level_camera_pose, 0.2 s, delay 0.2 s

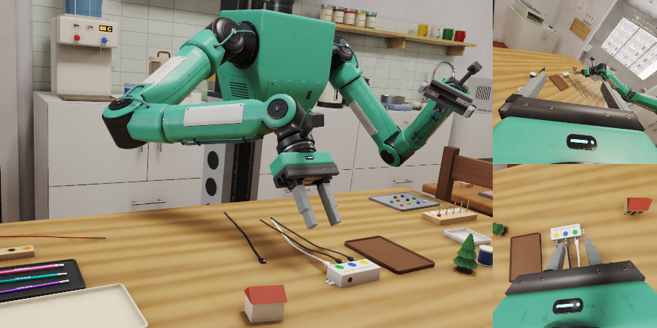R 150 251 752, 34 74 -58, -87 0 -50, 40. L 485 54 1136, -46 7 -89, -83 -38 40, 110. Camera 335, 2 22 98, 100 -8 0
R538563438534574442413500450040 L621514534454507411417462540110

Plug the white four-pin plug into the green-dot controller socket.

R534554444533574442413500450040 L621513534454507411417462540110
